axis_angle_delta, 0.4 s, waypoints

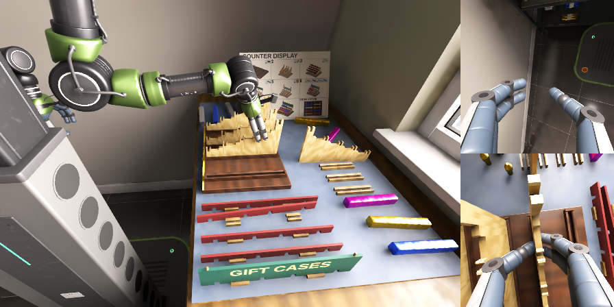R 168 -544 121, -12 -35 -93, -99 7 10, 2, tips 0 -9 143, 12 10 146, -12 10 146. L 302 141 111, 42 -11 -90, -91 -2 -42, 36, tips 0 27 146, 12 -26 147, -12 -26 147. Base. Camera -401 -386 523, 77 -7 -64, -9 -100 1

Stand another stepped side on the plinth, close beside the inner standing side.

right position: 0.0 0.0 0.2; gripper: 0.3; thumb: 0.0 -0.2 0.0; index: 0.0 0.2 0.0; middle: 0.0 0.2 0.0
left position: 0.0 0.0 0.0; rotation: -0.15 0.99 -0.05 0.1; gripper: 3.6; thumb: 0.0 0.0 0.0; index: 0.0 0.0 0.0; middle: 0.0 0.0 0.0
base: 0.0 0.0 0.0
